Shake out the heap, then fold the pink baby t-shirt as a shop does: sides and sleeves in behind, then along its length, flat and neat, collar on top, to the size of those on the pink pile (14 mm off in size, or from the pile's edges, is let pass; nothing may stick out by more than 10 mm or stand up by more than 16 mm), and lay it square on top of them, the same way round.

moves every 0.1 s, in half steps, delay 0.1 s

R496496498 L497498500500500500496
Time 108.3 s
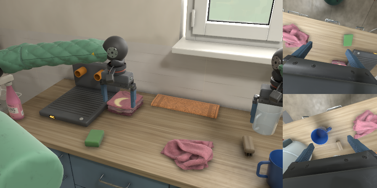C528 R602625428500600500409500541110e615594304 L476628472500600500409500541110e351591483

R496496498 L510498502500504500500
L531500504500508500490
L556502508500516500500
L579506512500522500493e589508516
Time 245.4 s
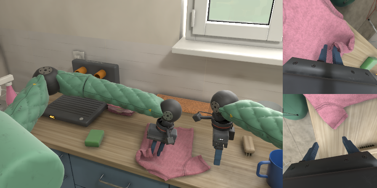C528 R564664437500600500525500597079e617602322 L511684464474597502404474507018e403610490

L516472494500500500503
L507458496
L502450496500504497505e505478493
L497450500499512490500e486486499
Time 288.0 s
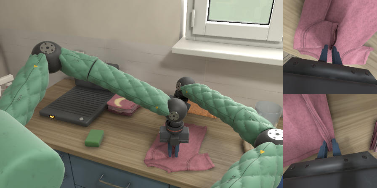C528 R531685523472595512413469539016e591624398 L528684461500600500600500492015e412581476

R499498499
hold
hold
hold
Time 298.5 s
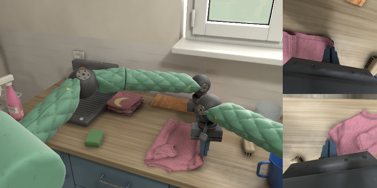C528 R556674452500600500401500517003e617613342 L565682509508600497591492459003e439608476

R450478519500520500500 L486488505497500494500
R447482519500520500500 L486490502497500494500
R448486521500518500500e480486552 L486492502497500494500
R447490522500518500500e478486553 L484494506497500494500
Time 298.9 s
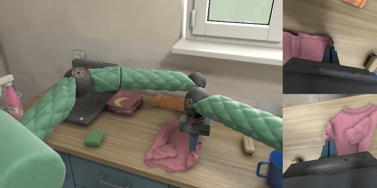C528 R546670457500600500405500532003e614609351 L563681510512599494590487459003e434607479

R445494520500520500500e478492553 L483496505497500494500
R445502520500520500500e478498553 L484498504496500493500
R448504521500518500500e478496550 L486498505496500493500
R448508521500520500500 L486500505499500493500
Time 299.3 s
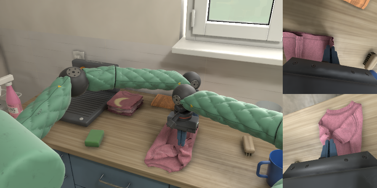C528 R535670461500600500411500545003e609605360 L560680511517598492589482459003e429608481

R447512519501520501500 L486500502499500493500
R451520518501522501500 L487502504496500493500
R453526517501524499500 L487504504496500493500
R461534514500526500500 L489508502496500493500
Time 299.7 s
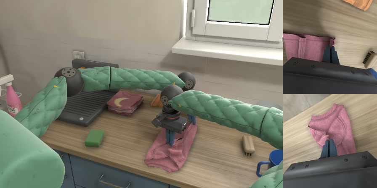C528 R524673466500600500418500558003e604604369 L557681513522597490588476460003e424609484

R468538510500526500500e484512536 L490510501496500490500
R480534505500522500500 L493510501498500491500
R487524501500516500500 L494506500497500494500
R494514500501510501500
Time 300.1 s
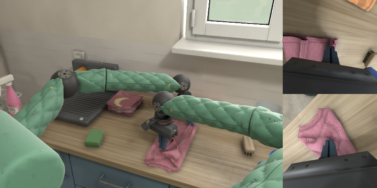C528 R518681468500600500430500572003e601604376 L556684513527595488587470460003e419612486

L497498497
hold
R496496498
hold
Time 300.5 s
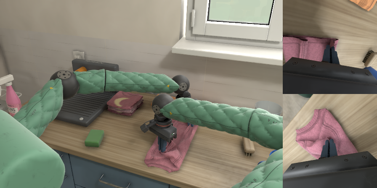C528 R518683468500600500433499575003e601606376 L556684513528595487587469461003e418613486

hold
hold
R496496498
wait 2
R497498500
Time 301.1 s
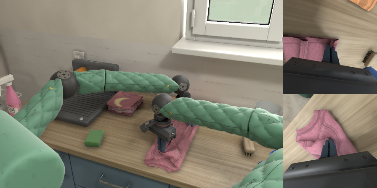C528 R517683468500600500433499574003e601605376 L556684513528595487587469461003e418613486

hold
R497498500499500499505 L497498500500500500505
hold
R497498500501500499507 L499496499500500500508
hold
R497498497
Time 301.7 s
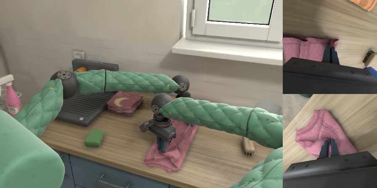C528 R517683469500600500433500574009e601605377 L556684513528595487587469461003e419613486

L496496498
hold
hold
R497498500500500500505 L497498500501500499505
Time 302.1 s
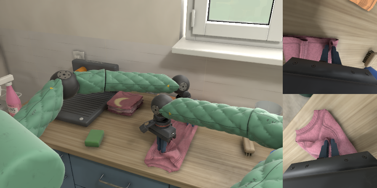C528 R517683468500600500433500574009e601605377 L556684513528595487587469461011e419613486

hold
hold
hold
hold
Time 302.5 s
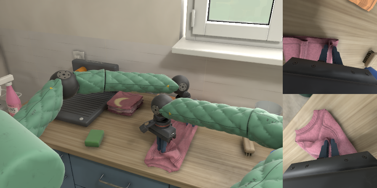C528 R517683469500600500433500574009e601606377 L556685513528595488587469461016e418613486

hold
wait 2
R491498505 L489496502
R484498515 L477496508
R478498520 L468496513
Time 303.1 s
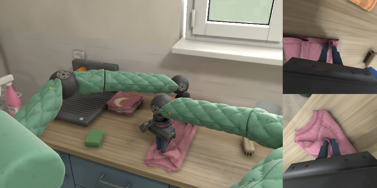C528 R516684469500600500433500574014e601606377 L555684514528595488587469461016e418613487

R476498522 L468494513
R482490513 L477488508
R493480504 L487480501
R497464500 L493466498
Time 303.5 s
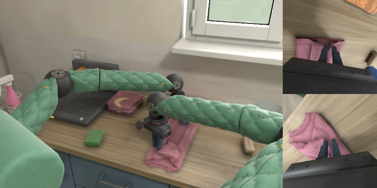C528 R513683473500600500433500574014e598606382 L550683516529595488586469461016e413613488

R497456500e491486505 L494456500
R496456501 L494458500
R496462501 L496466498
R497478500 L497480500
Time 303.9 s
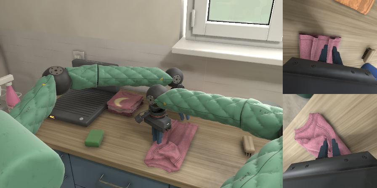C528 R513675473500600501433500574014e597601381 L549676516528595488586469460016e411609487

hold
hold
hold
R500488492500496500503 L490484498501504504503
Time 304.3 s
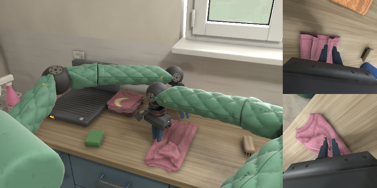C528 R513673474500600500433500574014e597601381 L549675516528595488587469461016e411608487

R506478483500490500506 L480472499505506512505
R514468474500484500500 L472458499511510517500
R517462465500480500503 L466450499513514523503
R518458464499478499500 L463444501513516523500
